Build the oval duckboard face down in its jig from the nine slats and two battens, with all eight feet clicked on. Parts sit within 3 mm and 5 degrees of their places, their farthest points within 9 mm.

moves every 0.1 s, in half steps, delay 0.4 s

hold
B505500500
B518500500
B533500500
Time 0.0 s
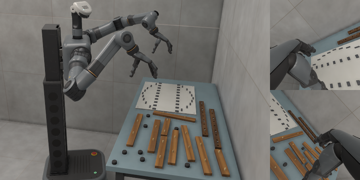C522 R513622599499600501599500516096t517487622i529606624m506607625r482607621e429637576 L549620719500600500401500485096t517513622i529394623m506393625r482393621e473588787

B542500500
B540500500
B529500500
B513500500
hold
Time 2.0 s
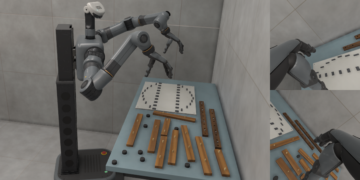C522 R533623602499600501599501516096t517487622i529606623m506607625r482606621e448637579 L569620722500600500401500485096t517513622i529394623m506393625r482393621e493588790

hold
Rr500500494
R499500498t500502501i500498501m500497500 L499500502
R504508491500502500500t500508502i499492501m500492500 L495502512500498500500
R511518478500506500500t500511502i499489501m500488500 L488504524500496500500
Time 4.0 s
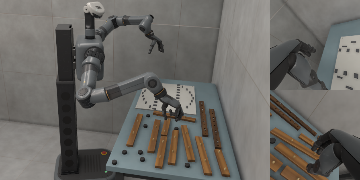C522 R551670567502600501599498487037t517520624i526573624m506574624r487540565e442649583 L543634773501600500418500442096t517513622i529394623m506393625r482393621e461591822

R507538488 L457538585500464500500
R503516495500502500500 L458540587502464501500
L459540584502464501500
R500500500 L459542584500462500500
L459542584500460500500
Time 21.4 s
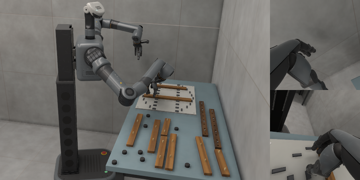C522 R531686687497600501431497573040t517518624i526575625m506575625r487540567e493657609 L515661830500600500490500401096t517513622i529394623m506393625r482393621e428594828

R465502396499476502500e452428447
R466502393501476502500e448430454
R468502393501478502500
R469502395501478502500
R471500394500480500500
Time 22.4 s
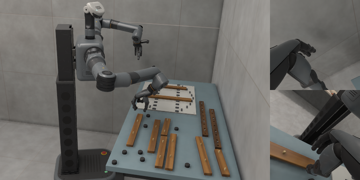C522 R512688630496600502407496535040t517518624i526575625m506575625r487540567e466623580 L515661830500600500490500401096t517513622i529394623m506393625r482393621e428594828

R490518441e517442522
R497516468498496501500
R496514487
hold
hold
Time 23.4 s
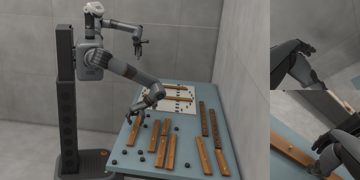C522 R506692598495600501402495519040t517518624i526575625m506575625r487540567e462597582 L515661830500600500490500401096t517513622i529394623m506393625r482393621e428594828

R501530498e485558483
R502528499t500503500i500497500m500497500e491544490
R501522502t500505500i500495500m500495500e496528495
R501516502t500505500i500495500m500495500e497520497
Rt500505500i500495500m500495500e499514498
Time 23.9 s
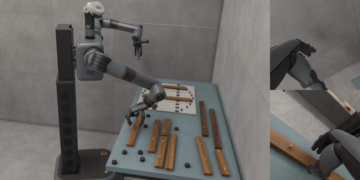C522 R506695598495600501402495519040t517518624i526575625m506575625r487540567e460604580 L515661830500600500490500401096t517513622i529394623m506393625r482393621e428594828

Rt500504499i500497499m500498499
Rt501514496i499493498m500494497r500500498
Rt502523493i499489497m500490496r500500497
R499488502t502522495i499490498
R502472506500504500500t502521495i499489498r500500497
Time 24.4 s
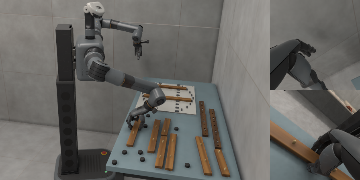C522 R506700598495600501402495518033t517521624i526571625m506571625r487540567e459612578 L515661830500600500490500401096t517513622i529394623m506393625r482393621e428594828

R514458527501520498500t502520495r500500497
R525454553501538498500t502518495i499490497
R535466575501552498500t502516496i499491498m500492498r500500497
R546480589501560498500t502515497
R547490593503562497500t502515497i499492498m500493498r500500497
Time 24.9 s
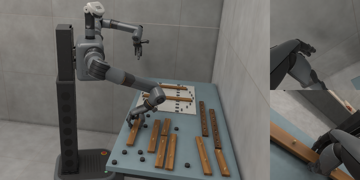C522 R506697599495600501402495519030t517524623i526570625m506570624r487540563e459609579 L515661830500600500490500401096t517513622i529394623m506393625r482393621e428594828

R548494597503560497500t502514497r500501497
R546494597502556499500i499493498m500494498
R548492599502554501500t501513497
R548492599502550501500r500501499
R548494597502546499500r500502499
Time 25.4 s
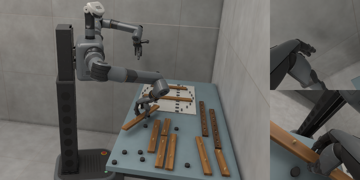C522 R516690619499600503422498562030t517523623i526570625m506570624r487540559e461613579 L515661830500600500490500401096t517513622i529394623m506393625r482393621e428594828

R548494599502544499500t502514497
R548494599502542499500
R546494599502538499500
R548494599502536499500
R548494599502532499500
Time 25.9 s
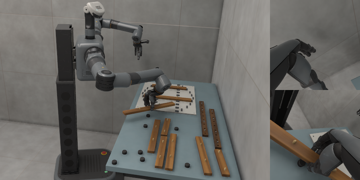C522 R529688645499600503459497591030t517523623i526570624m506570624r486542556e467626580 L515661830500600500490500401096t517513622i529394623m506393625r482393621e428594828

R547494601502528499500
R547494601501524498500
R548496599499522498500
R548496599499518498500
R548494597501516498500
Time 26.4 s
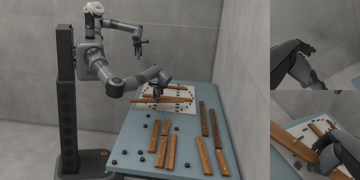C522 R542687672499600503493497600030t517523623i526570624m506570624r486543556e480637588 L515661830500600500490500401096t517513622i529394623m506393625r482393621e428594828

R546496597502512499500
R546500597502508499500
R542514590499506498500
R533528574
R521532546e518508541
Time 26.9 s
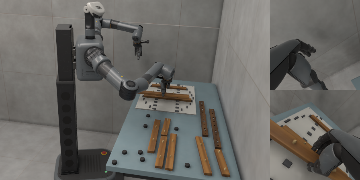C522 R555686698499600503512497599030t517523623i526570624m506570624r486543556e497646605 L515661830500600500490500401096t517513622i529394623m506393625r482393621e428594828

R510528520e505506517
R502516506e499504504
R499504502
hold
hold
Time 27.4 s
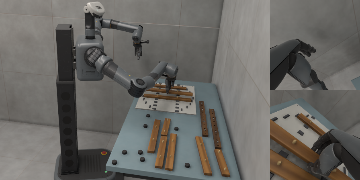C522 R564691719499600503516498599030t517523623i526570624m506570624r486543556e508649623 L515662831500600500490500401096t517513622i529394623m506393625r482393621e428594828

R500504500501500498500t500515496
R498510499503498497500
R498514499
R500512500m500493498
R500510500t502515497i499492499
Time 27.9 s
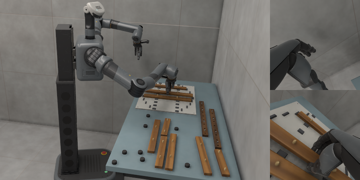C522 R564693720500600503516497599030t517523623i526570624m506570624r486543556e508650624 L515661831500600500490500401096t517513622i529394623m506393625r482393621e428594828

R500508500t502512498i500494499m500494499
R500506500t500504499i500498499m500498499
R501504502t499500500i500500499m500501500
Rt499499500i500501500m500502500
Rt499498500i500502500m500502500
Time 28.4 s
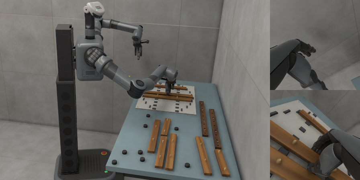C522 R564697720501600504515495599030t516523623i526570625m506570624r486543556e507651623 L515661830500600500490500401096t517513622i529394623m506393625r482393621e428594828

Rt500498500i500503500m500503500
Rt500497500i500503500m500503500
hold
Rt499497500
R499496498t499496500
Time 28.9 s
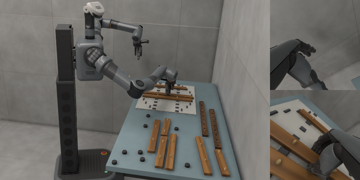C522 R564698720501600504515496599034t516521623i526571624m506572625r486543556e507652624 L515661830500600500490500401096t517513622i529394623m506393625r482393621e428594828

R499484498
R501470487500506500500
R503458460498516501500
R505460428498528499500
R505478405496538499500
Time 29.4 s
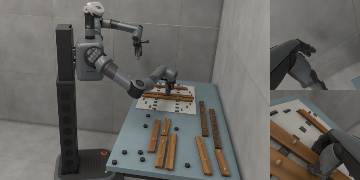C522 R564697720501600504515496599037t516520623i526574624m506575625r486543556e507652624 L515661831500600500490500401096t517513622i529394623m506393625r482393621e428594828

R505496391496542501500
R503508385496544501500t498493501
R501504390498544499500t499498500r500499502
R495498393499544498500t501501500r500499505
R491498394500544500500i500501500r500499505
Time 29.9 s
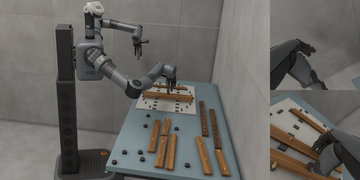C522 R565688707503600502534497594035t517522623i526574624m506575625r486543556e502648613 L515661831500600500490500401096t517513622i529394623m506393625r482393621e428594828

R490498391500544500500r500499505
R490500391502546499500r500499505
R486500392502544499500r500499504
R483500395500544500500r500499504e435456460
R481500393501544502500e438446465
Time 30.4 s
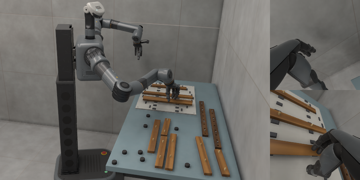C522 R565688677503600500570498572040t516518623i526574624m506575625r487542560e485644594 L515661830500600500490500401096t517513622i529394623m506393625r482393621e428594828

R479500396501544502500e438450472
R477498394500544500500
R472500393500544500500
R469500396500544500500
R468502399500544500500
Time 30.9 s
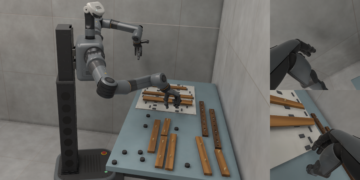C522 R562688646503600501593497536040t517518623i526575624m506575625r487540566e466633581 L515661830500600500490500401096t517513622i529394623m506393625r482393621e428594828

R467508405500540500500
R472514421500534500500
R482522449500522500500
R491522475501510502500
hold
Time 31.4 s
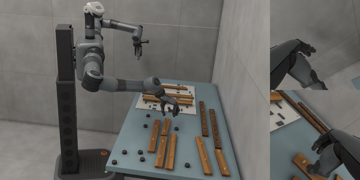C522 R554688618503600501600497495040t517518623i526575624m506575625r487540567e449625577 L515661830500600500490500401096t517513622i529394623m506393625r482393621e428594828

R502502499498500501500
R500500500
hold
R500506500
R501516502
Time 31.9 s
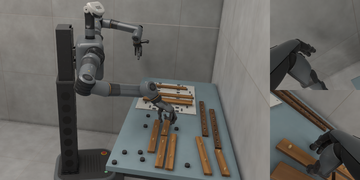C522 R550692606503600501597498477040t517518623i526575624m506575625r487540567e441630577 L515661830500600500490500401096t517513622i529394623m506393625r482393621e428594828

R501524502
R501526502
R500524500t500504500i500496500m500495500
R500522500t500505500
R500516500i500496500m500495500
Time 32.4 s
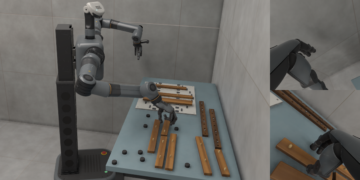C522 R550694606503600500597498478040t517518623i526575624m506575625r487540567e442631577 L515661830500600500490500401096t517513622i529394623m506393625r482393621e428594828

Rt500504500i500496500m500496500
Rt501507499m500496499r500500499
Rt502517496i499493498m500492497r500500497
R500496500t502525493i499490497m500488495
R500482500t502522494m500490496r500500497
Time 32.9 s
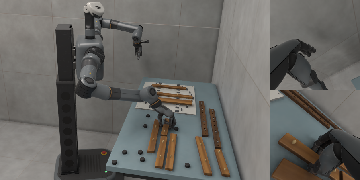C522 R550700606503600500597498478033t517521623i526571624m506571625r487540567e442634578 L515661830500600500490500401096t517513622i529394623m506393625r482393621e428594828

R508466512500490500500i499490498m500489496r500500497e509474495
R521458540501468502500t502520495r500500497e531452493
R533462566502448501500t502519495i499491498m500490497r500500497e553442496
R538478585502434501500t502518496r500500497e563444501
R535490590502430501500t502517496i499492498m500491497e572454507
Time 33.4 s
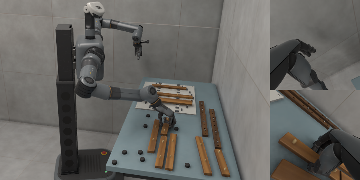C522 R550698606503600500598498479030t517523623i526570624m506569624r487540563e442633578 L515661830500600500490500401096t517513622i529394623m506393625r482393621e428594828

R528496586504432501500r500501497e567482508
R520498586504432501500t501516496i499493498e553518510
R510498589502432499500
R503498595501428498500t501515497m500492498r500501499
R496498597501426498500
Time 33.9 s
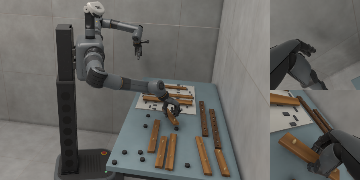C522 R559691626500600502595499532030t517523623i526570624m506569625r487541559e456620578 L515661830500600500490500401096t517513622i529394623m506393625r482393621e428594828

R488500599501426498500
R483502594501430496500
R481504582499440496500
R486510554499460498500
R490512525500480500500
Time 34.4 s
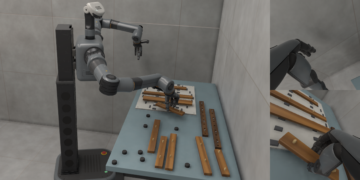C522 R560691652499600504554497584030t516523623i526570624m506569625r487542557e471631582 L515661830500600500490500401096t517513622i529394623m506393625r482393621e428595828

R494506510502492499500
Ri500494499m500492497r500501500
Rt501515497
hold
R500502500
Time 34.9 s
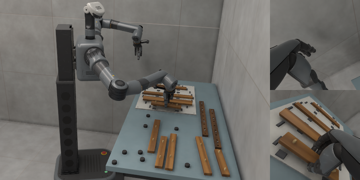C522 R556693667500600503517497599030t516523623i526570624m506569625r486542557e482641590 L515661831500600500490500401096t517513622i529394623m506393625r482393621e428595828

R500508500498498499500t501514497
R500514500497496497500
R500514500
R499512498
R500510500
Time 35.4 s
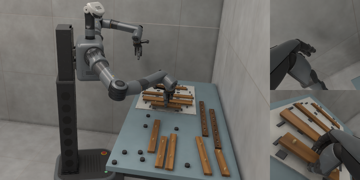C522 R556694668500600504516496599030t516523623i526570624m506569625r486543557e482641590 L515661830500600500490500401096t517513622i529394623m506393625r482393621e428595828

R500508500t501509498i500496499m500495498
R500506500t500501500i500499500m500499500
R501502502t500499500i500501500m500501500
Rt500499500i500502500m500501500
Rt500498500i500502500m500502500
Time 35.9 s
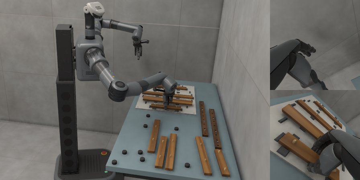C522 R556697668501600503515497599030t516523623i526570624m506569625r486543557e482643591 L515661830500600500490500401096t517513622i529394623m506393625r482393621e428595828

Rt500498500i500503500m500503500
Rt500497500m500503500
R500498500t500497500i500501500
R500488500t500497500
R502472501t500499500m500501500r500499502
R507454510504500499500i500501500r500499505
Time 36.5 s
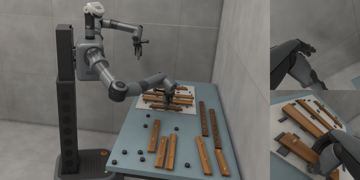C522 R556698668501600503515497599035t516520624i526572624m506572625r486543557e482643591 L515661830500600500490500401096t517513622i529394623m506393625r482393621e428595828

R515448525510502499500t500497500i500505500m500505500r500499505
R530460548520502498500r500499505
R540478563526502497500r500499505
R540494562524502497500r500499504
R533502551520502498500r500499503
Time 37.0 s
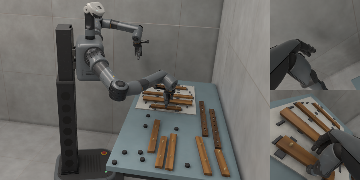C522 R557692669502600504515496599040t516517624i526574624m506574625r487542559e483641591 L515661830500600500490500401096t517513622i529394623m506393625r482393621e428595828

R522504535516502498500
R512504520510500497500
R504502507504500499500
hold
hold
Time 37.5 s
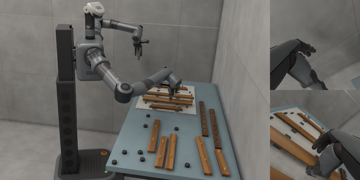C522 R566687684503597524517476596048t516515624i526578624m506579625r487541566e490648599 L515661830500600500490500401096t517513622i529394623m506393625r482393621e428595828

R499512498498500501500e499496498
R499522498
R499526498
R499528498t501503500i500498500m500496499
R500522500t501509500i499492500m500491499
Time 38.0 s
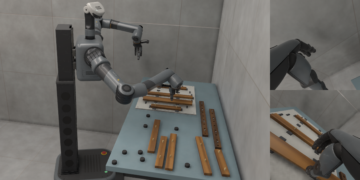C522 R567687687504596528516472595048t516515624i526578624m506579625r487540566e491650601 L515661830500600500490500401096t517513622i529394623m506393625r482393621e428595828

R500516500t501503500i500499500m500498500
R500508500t501511498i500495499m500495499r500500499
Rt500502500i500497500m500497500r500500501
Rt500503500m500495500
Rt499498501i500502501m500500501r500500501
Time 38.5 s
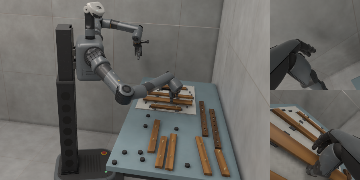C522 R567694687503596527516473595042t517517624i526576624m506575624r487540566e490652602 L515661830500600500490500401096t517513622i529394623m506393625r482393621e428594828

Rt501511498i500498500m500497499r500500498
Rt502522494i499492498m500492497r500500497
Rt503527492i499488497m500488496
Rt502522493r500500497
Rt502522493i499487497m500487495r500500497
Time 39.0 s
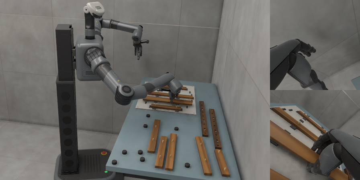C522 R567695687504596527516473595034t517521624i526572625m506571625r487540567e490652602 L515661830500600500490500401096t517513622i529394623m506393625r482393621e428594828

Rt502522494m500487496
Rt502521494i499489497m500488496r500500497
R500498500t502520495i499489498
R500490500t501519495i499490498m500490497r500500497
R500482500t501518495i499491498r500501497
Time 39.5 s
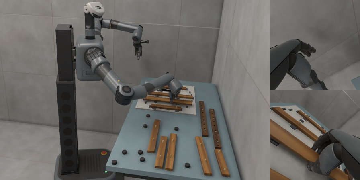C522 R567695687504596527516473595030t517525623i526571624m506571624r487540562e490652602 L515661830500600500490500401096t517513622i529394623m506393625r482393621e428594828

R500470500t501517495i499492498m500491497
R500462500500502500500t502516496
R499464504498504501500i499493498r500501499
R497474513497508503500
R496480537490526509500r500501499
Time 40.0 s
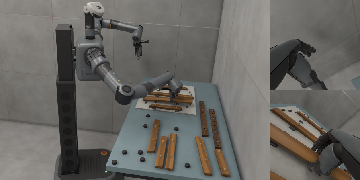C522 R567692687503596527517473595030t517525623i526571625m506571624r487541558e490652602 L515661830500600500490500401096t517513622i529394623m506393625r482393621e428594828

R495482557483544513500
R491482565481552514500t502518495i499492498
R489484563480554512500
R489486557480556510500
R487486551481560507500
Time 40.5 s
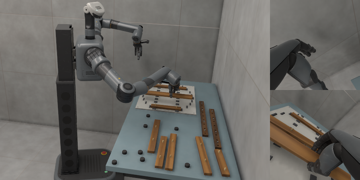C522 R567685692502598521531480593030t517524623i526571624m506571624r486542557e492648601 L515661830500600500490500401096t517513622i529394623m506393625r482393621e428594828

R486488547488562503500t502519495m500490497
R484490546494564502500
R484490546498568501500
R483492544498570501500
R481494543500572500500
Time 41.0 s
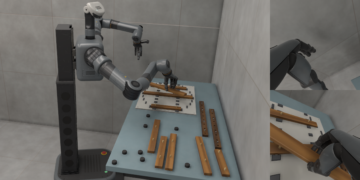C522 R564681707499600502575500566030t517525623i526571624m506571624r486542556e501648610 L515661830500600500490500401096t517513622i529394623m506393625r482393621e428594828

R480494539499570498500
R482494534498566501500
R483496530500560500500
R487498522500544500500
R491500513498528501500
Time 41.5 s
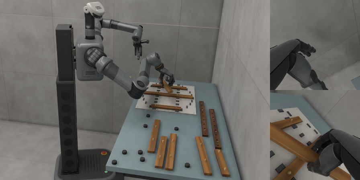C522 R559679719500600501600500506030t517525623i526571624m506571624r486542556e507655630 L515661830500600500490500401096t517513622i529394623m506393625r482393621e428594828

hold
hold
hold
R500498500
hold
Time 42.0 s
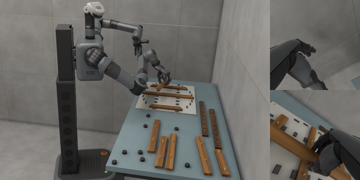C522 R556678725500600500594500465030t517525623i526571624m506571624r486542556e509658649 L515661831500600500490500401096t517513622i529394623m506393625r482393621e428594828

Lr500502500
Lr502520501
Lr504551488
Lr505563459
Lr503545449
hold
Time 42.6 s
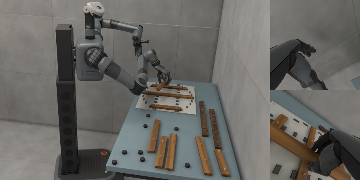C522 R556678725500600499594500465030t517525623i526571624m506571624r486542556e509657649 L515661830500600500490500401096t517513622i529394623m506393625r482394621e428594828

hold
Lr500501494
Lr500499496
L501500498
L503500495495498497500
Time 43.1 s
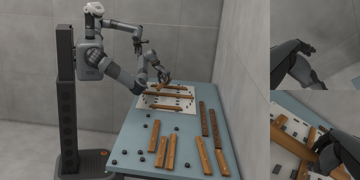C522 R556678725500600500594500465030t517525623i526571624m506571624r486542556e509657649 L515661830500600500490500401096t517513622i529394623m506393625r487460572e428594828

L507500490489494491500
L512500482484492486500
L516498475477488484500
L521494471471484479500
L528488467466480474500
